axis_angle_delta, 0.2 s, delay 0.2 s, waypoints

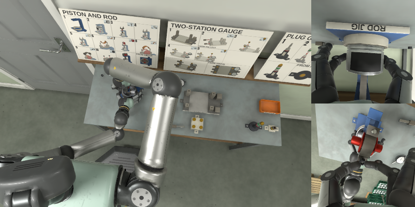R 536 -58 221, 0 1 -100, 37 -93 -1, 7, tips 0 -15 129, 23 100 131, 0 10 130, -23 100 132. L 567 -60 55, 87 -2 -49, 2 100 1, 77, tips 0 52 145, 23 -78 145, 0 -43 144, -23 -77 145. Base. Camera 160 -266 1307, 27 3 -96, 11 -99 0

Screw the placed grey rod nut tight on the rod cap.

right position: 0.0 0.0 -0.1; rotation: 0.00 0.00 -1.00 50.5; gripper: 0.0; thumb: 0.0 0.6 -0.3; index: 0.0 -1.0 0.7; middle: 0.0 -0.8 -0.4; ring: 0.0 -0.9 0.8
left position: 0.0 0.0 0.0; rotation: 0.20 0.89 0.40 1.0; gripper: 6.2; thumb: 0.0 -1.4 -0.1; index: 0.0 -0.1 0.0; middle: 0.0 2.1 -0.4; ring: 0.0 0.0 0.0
base: 0.0 0.0 0.0
